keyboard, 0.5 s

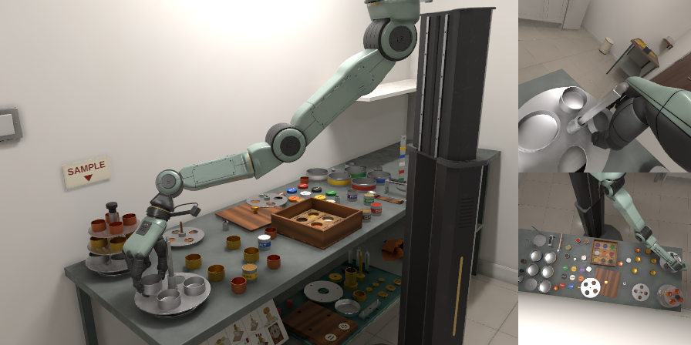R -311 587 1013, 0 100 0, -56 0 -83, 34, tips 20 20 149, 19 90 150, 8 54 76, -14 52 68. Camera 657, -1 28 96, 100 4 0

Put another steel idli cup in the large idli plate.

> a2 f12 x15
